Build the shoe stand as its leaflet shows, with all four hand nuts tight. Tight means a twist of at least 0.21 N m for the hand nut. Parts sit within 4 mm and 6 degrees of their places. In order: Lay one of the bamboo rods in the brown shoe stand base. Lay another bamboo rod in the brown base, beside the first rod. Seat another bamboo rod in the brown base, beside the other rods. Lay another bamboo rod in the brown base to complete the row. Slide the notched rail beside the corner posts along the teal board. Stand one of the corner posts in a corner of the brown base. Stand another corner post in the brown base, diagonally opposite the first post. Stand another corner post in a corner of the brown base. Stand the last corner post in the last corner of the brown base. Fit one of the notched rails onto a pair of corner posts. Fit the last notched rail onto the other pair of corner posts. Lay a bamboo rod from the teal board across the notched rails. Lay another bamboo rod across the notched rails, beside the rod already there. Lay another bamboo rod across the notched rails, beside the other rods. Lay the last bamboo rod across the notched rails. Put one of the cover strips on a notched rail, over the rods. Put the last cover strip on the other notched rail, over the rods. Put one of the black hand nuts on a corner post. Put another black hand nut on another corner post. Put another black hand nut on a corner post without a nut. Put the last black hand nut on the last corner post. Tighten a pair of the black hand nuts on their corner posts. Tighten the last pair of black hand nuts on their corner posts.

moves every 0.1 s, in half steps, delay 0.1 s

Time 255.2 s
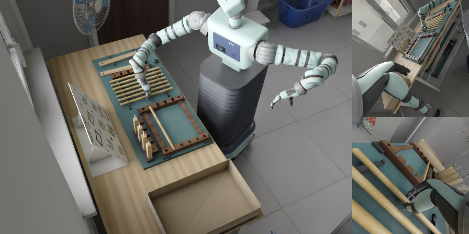C549 R468855602500600500543500410010t512529605i518552607m503552608e477824690 L636794531500600500599500514081t513510603i518411604m503410605e700774587

Rt501511497i501496499
hold
R502496500
R502480500
R505464497500504500500
R515454478500520500500
R528454459500536500500
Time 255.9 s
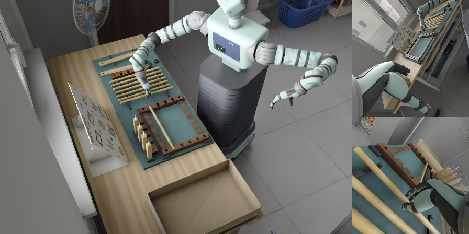C549 R469849600500600500537500407009t512530605i519552607m503551608e475821689 L636794531500600500599500514081t513510603i518411604m503410605e700774587

R538464443500548500500e499498462
R543476433500554500500e507508448
R544486431498558500500
R546492431498558500500
R546492431498558500500
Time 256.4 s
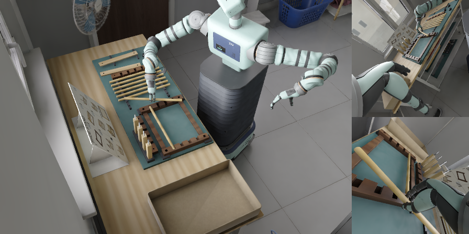C549 R480844582501600501487501401009t512530605i519552607m503551608e476821675 L636794531500600500599500514081t513510603i518411604m503410605e700774587

R546492431498558502500
R546492430500558502500
R546492430500560502500
R546494431500560502500
R544494431500558502500
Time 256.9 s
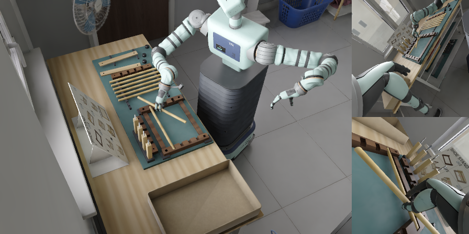C549 R493843562501600500437501423009t512530605i519552607m503551608e487821649 L636794531500600500599500514081t513510603i518411604m503410605e700774587

R543494433498556502500
R540500441498552502500
R530514460500536502500
R517526480500520502500
R507520495
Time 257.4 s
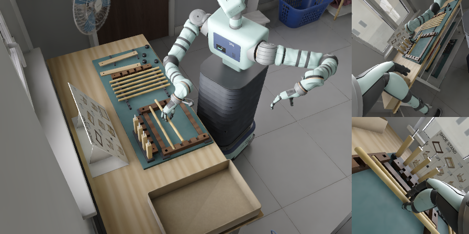C549 R501845548500600500412500452009t512530605i519552607m503552608e502818632 L636794531500600500599500514081t513510603i518411604m503410605e700774587

hold
hold
hold
hold
R502500500498502498500
